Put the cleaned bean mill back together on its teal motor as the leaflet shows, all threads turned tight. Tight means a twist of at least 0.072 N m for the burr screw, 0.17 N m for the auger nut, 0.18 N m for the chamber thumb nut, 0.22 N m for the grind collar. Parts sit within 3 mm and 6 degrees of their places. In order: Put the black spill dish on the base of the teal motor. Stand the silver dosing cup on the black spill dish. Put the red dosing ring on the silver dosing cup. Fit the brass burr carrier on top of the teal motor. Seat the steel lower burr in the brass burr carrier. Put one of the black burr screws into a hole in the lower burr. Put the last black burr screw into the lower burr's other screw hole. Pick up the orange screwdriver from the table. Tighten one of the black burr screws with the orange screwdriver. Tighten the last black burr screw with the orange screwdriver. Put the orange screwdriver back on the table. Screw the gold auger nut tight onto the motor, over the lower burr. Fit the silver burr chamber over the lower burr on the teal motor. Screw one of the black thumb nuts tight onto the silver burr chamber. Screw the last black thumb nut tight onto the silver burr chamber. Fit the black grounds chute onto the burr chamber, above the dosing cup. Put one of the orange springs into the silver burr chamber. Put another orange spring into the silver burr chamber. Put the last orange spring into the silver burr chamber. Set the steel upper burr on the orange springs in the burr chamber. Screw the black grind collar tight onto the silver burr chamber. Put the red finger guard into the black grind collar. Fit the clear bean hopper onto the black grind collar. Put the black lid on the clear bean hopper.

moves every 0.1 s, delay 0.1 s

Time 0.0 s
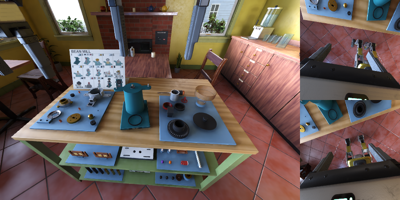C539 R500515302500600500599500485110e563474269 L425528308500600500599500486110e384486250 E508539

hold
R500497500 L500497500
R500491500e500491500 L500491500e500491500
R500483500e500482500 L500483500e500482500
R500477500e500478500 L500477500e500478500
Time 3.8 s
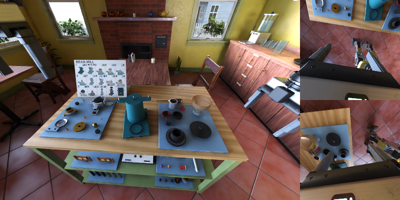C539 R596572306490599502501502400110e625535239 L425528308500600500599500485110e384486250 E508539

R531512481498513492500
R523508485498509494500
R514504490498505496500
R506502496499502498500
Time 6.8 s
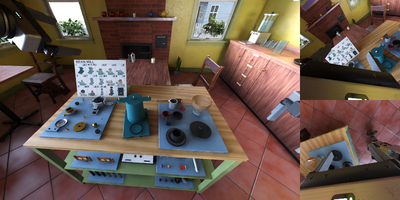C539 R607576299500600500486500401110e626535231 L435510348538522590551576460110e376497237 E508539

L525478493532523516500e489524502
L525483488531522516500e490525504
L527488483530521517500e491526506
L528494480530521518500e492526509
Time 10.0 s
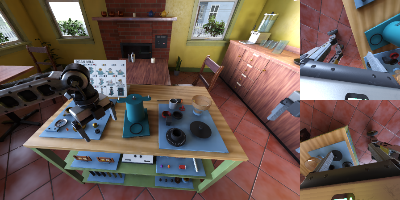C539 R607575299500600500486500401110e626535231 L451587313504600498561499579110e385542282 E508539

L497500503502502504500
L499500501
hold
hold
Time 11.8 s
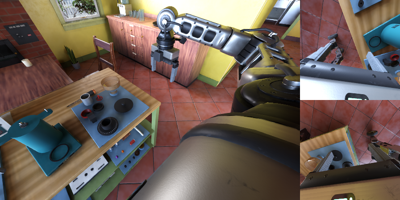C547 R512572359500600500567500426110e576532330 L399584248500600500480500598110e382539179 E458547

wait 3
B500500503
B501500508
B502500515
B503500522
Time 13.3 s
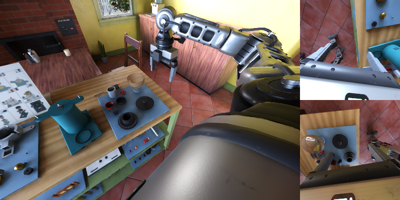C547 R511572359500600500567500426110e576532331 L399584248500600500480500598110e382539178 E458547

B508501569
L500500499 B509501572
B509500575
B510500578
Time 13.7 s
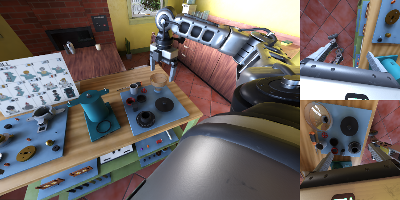C547 R511572359500600500567500426110e572532333 L399584248500600500480500598110e383539175 E458547

B510501580
R499500499 B510501582
B510501584
B510501584
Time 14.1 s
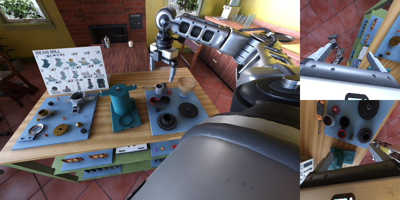C547 R511572358500600500567500426110e572532333 L399584247500600500480500598110e383539174 E458547

B510501584
B510501583
B510501583
B510500581
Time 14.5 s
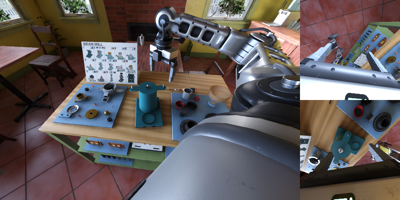C547 R511573358500600500567500426110e576532331 L399584247500600500480500598110e382539178 E458547

B510500580
L500500500 B510501577
B509501574
B509501571
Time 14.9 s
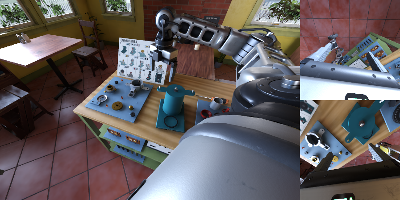C547 R511573358500600500567500426110e572532333 L399584247500600500480500598110e383539175 E458547

B508500568
B508500563
R501500500 B507500558
B507501554
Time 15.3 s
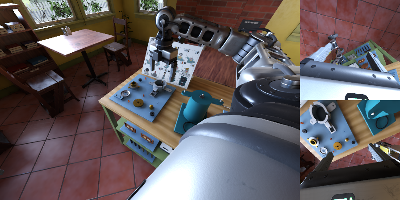C547 R511573358500600500567500426110e573532332 L399584247500600500480500598110e383539176 E458547

B506501549
B505500543
B504500537
L501500501 B504500531
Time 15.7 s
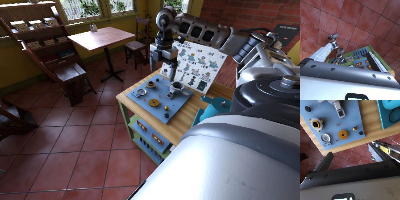C547 R511572358500600500567500426110e575532332 L399585247500600500480500598110e383539177 E458547

R501500500 B503500525
B502500519
B502500513
R501500500
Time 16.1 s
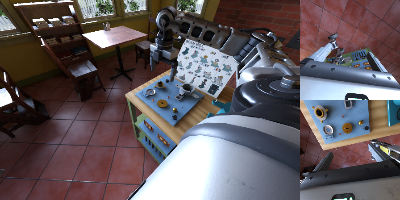C547 R512573358500600500567500426110e576532331 L399585248500600500480500598110e382539178 E458547

L500500501
hold
hold
hold
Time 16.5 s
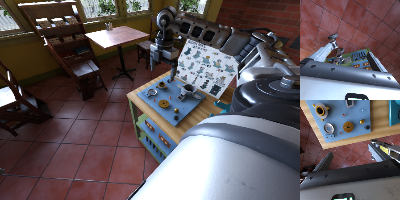C547 R512573358500600500567500426110e576532330 L399585248500600500480500598110e382539178 E458547

R518497495501505499476
R539493489501510498500
R554490485502513498500
R561489483502515498500
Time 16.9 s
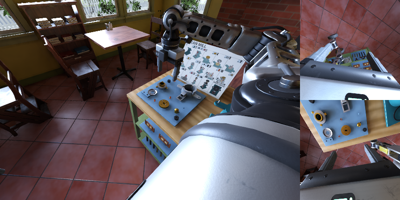C547 R526570355502600502557500418086e588527321 L399585248500600500480500598110e382539178 E458547

R564488482501516497500
R564488482501516496500e535478447
R564488482501516496500e529483445
R564490482501517497500
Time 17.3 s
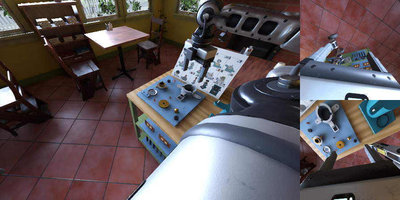C547 R554565347508600503535501406086e604517298 L399585248500600500480500598110e382539178 E458547

R563498482500517496500
R560510483500516496500
R554527485500516496500
R546540486500516496500e504499471
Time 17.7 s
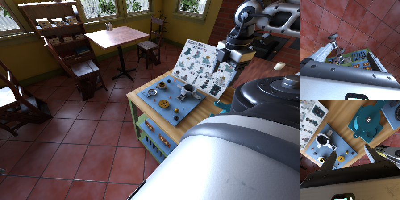C547 R580570339513599501511500401086e609512276 L399585248500600500480500598110e382540179 E458547

R537540489500514496500e503504482
R528531492500510497500e502502488
R515516495500506498500
R505505498
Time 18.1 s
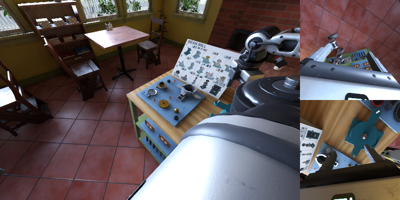C547 R593583335517598499495500400086e610512271 L399585248500600500480500598110e382539178 E458547

hold
hold
hold
B494500500
B484500500
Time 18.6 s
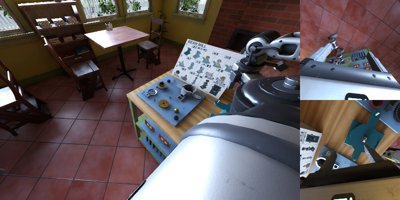C547 R593583335518598499495500400086e611512270 L399585248500600500480500598110e383539178 E458547

B473500500
B462500500
B453500499
B446500499
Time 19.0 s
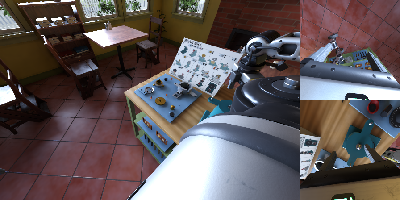C547 R593583335518598498495499400086e612512268 L399585248500600500480500598110e384539176 E458547

B441500500
B437500500
B434500500
B434500500
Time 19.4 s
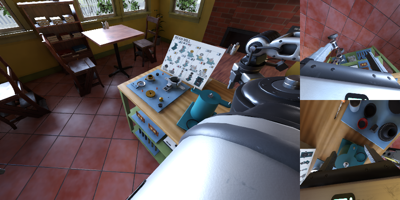C547 R593583335518598499495500400086e610512271 L399585248500600500480500598110e382539178 E458547

B437500500
B441500499
R499500501 B447500499
B455500500
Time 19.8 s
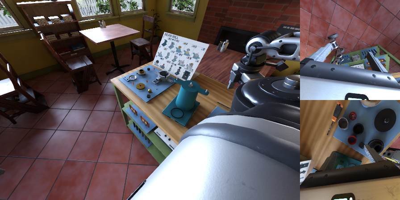C547 R593583335518598499495500400086e612512269 L399585248500600500480500598110e384539177 E458547

B464500500
B474500500
B484500500
hold
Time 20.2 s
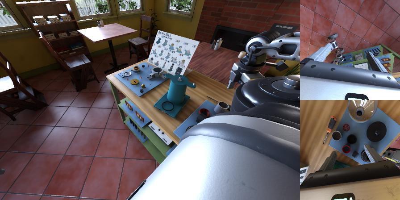C547 R593583335518598499495500400086e610512271 L399584248500600500480500598110e382540178 E458547

hold
hold
hold
hold
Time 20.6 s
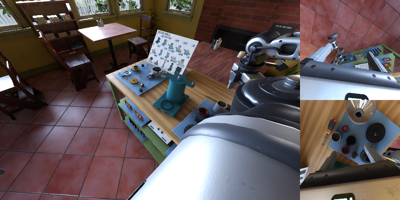C547 R593583335518598499495500400086e610512271 L399585248500600500480500598110e382539178 E458547

hold
hold
R500515500
R500532500
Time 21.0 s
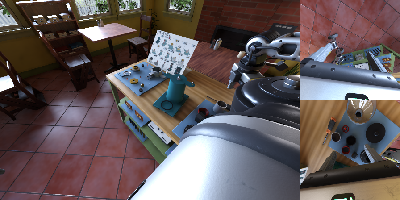C547 R593586335518598499495500400086e610513272 L399585248500600500480500598110e382539179 E458547

R501545500e501510512
R501552500
R500555500
R500554499e497513525
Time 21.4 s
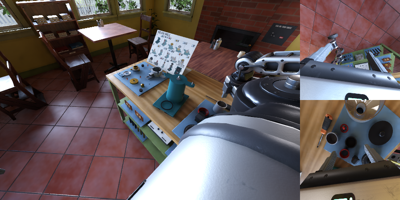C547 R593605335518598498495499400086e610517280 L399585248500600500480500598110e382539178 E458547

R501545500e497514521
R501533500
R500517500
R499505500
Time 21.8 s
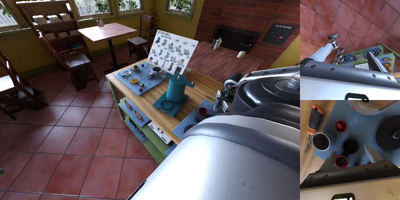C547 R593622335518598498495499400086e609521287 L399584248500600500480500598110e382539178 E458547

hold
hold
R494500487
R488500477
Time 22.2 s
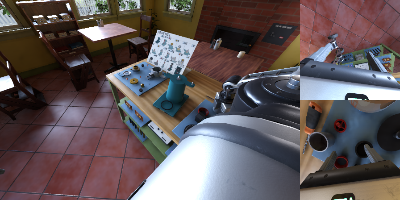C547 R592623333518598499495500400086e609521286 L399584248500600500480500598110e382539178 E458547

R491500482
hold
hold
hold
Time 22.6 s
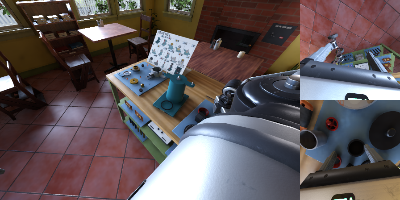C547 R590623328518598499495500400086e609519285 L399584248500600500480500598110e382539178 E458547

R498500495500515500500e502505495
R495500490501529500500
R494500488501534500500
R494500488500532500500
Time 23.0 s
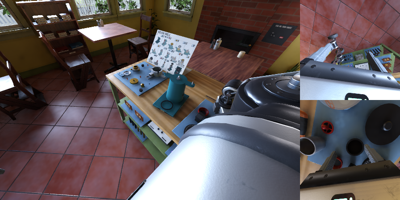C547 R588623326517598495467501406086e610521283 L399584248500600500480500598110e382539178 E458547

R496500493500520501500
hold
R500500500
hold
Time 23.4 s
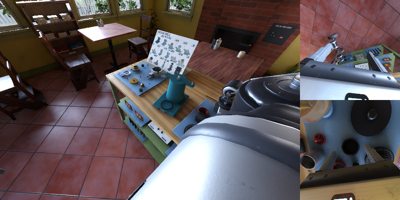C547 R587623323514599491445500416086e610521283 L399584248500600500480500598110e382539178 E458547

R500502500e500504500
R500511500e499506506
R500521500e497508514
R500523500e496508516
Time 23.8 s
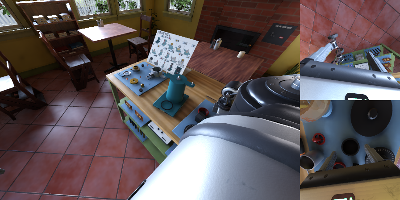C547 R587628323514599491446500416086e609524285 L399585248500600500480500598110e382540179 E458547

R500519500e497508512
R500511500e498505507
R500504500500500500471
R500501499
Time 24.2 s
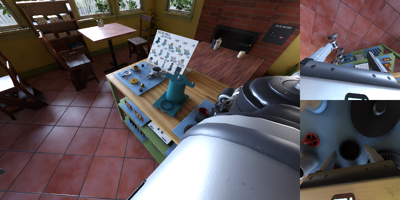C547 R587633323514599491446500416077e608526289 L399584248500600500480500598110e382539178 E458547

hold
hold
hold
hold
R500493500
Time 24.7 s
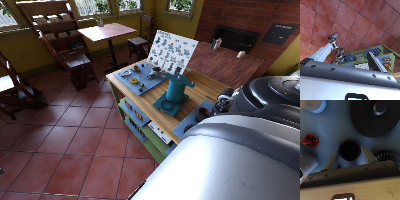C547 R587633323514599491446500416067e608526289 L399584248500600500480500598110e382539178 E458547

R499485501500499500500
R494472503500495500500
R486460507500490500500e503489486
R474457511500485500500e501493494
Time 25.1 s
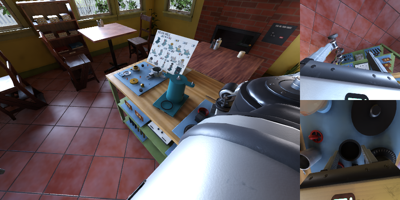C547 R584621325515599492452500412067e610522284 L399585248500600500480500598110e382539178 E458547

R463461517499480499500e498500510
R452471522499476499500
R445481525500474500500
R442486526500475500500
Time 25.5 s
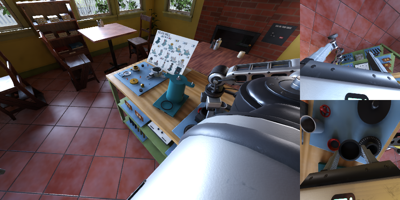C547 R565608333517598497485500401067e606523295 L399585248500600500480500598110e382540178 E458547

R442487526500476500500
R442489526500476501500
R442495525500476501500
R447513523500476500500
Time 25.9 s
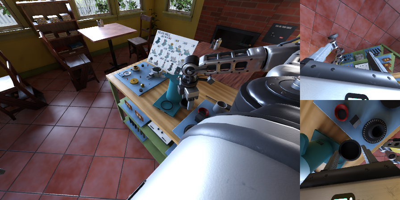C547 R539604345517599503521500402067e593528316 L399585248500600500480500598110e382540178 E458547

R453531521500475500500
R461542520500475501500
R471544521501476501500e465514523
R490532523501485501500e480507512
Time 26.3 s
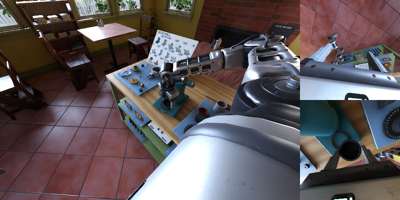C547 R522620354515598509555499417067e576534330 L399585248500600500480500598110e382539178 E458547

R506515525501494501500
R510505516
R505501506
R501500501
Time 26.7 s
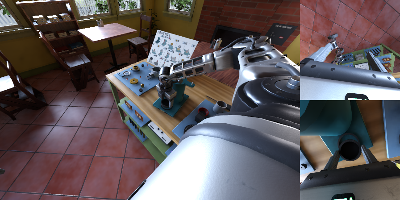C547 R523624361513599510560500420067e574535331 L399585248500600500480500598110e382539178 E458547

hold
R501501501
R504504505
R506507508
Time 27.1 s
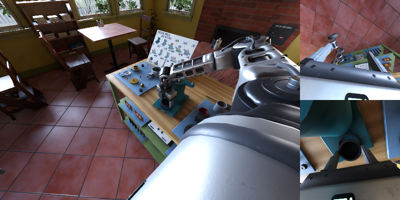C547 R525625362513599510560500420067e574535331 L399585248500600500480500598110e382539178 E458547

R504506506
R502504502
R500505500
R500508500
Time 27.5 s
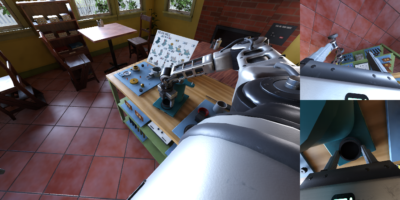C547 R525627363513599510560500420067e574536332 L399585248500600500480500598110e382539178 E458547

R500510500
R500509500
R500506499
hold
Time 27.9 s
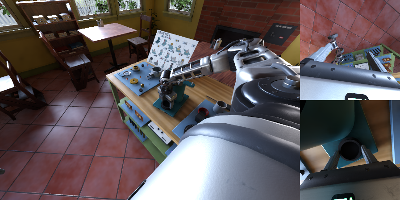C547 R525631363513599510560500420067e572537332 L399585248500600500480500598110e382539178 E458547

hold
R500500500500500500511
hold
hold
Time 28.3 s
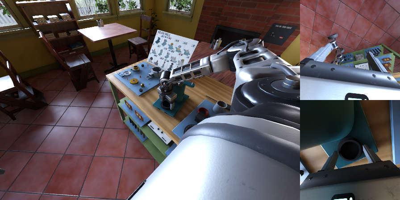C547 R525631363514599510560500420078e572537332 L399585248500600500480500598110e382539178 E458547

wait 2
R500492500
R499483498
R490479487
R483476477
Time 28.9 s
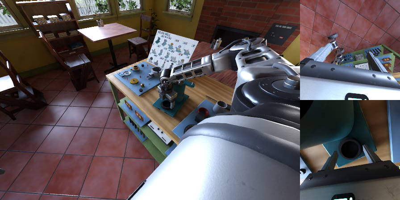C547 R523625361513599510560500420078e574535331 L399585248500600500480500598110e382539178 E458547

R494462479
R509447488500500499496
R519439495
R523439499
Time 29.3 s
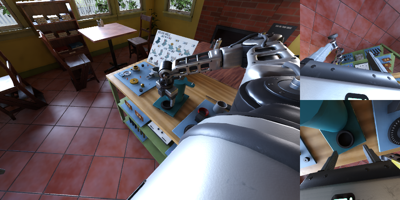C547 R525604355514598511560501420074e583530326 L399585248500600500480500598110e382539178 E458547

R529442500
R536448500
R549467501
R561486501e533503456 Le500500500
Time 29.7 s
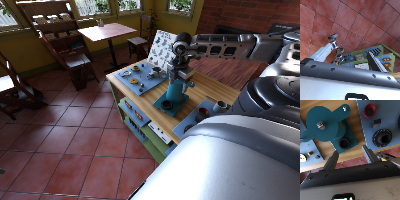C547 R538584354514598511560501420074e596527313 L399585248500600500480500598110e382539178 E458547

R567496501e530506452
R567502501
R565511501
R561520501
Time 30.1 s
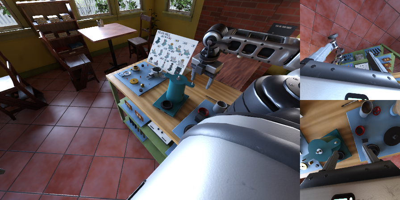C547 R570584355514599510560500420074e607528293 L399585248500600500480500598110e382539178 E458547

R555532501e508502474 Le500501500
R549542501e504505483
R546547501e502504490
R544546500e501503495
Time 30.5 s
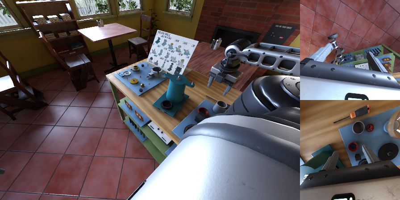C547 R590598355514599510560500420074e610529284 L399585248500600500480500598110e382539178 E458547

R537539500e500504499
R528530501e499505503
R515516501e499505503
R505505500
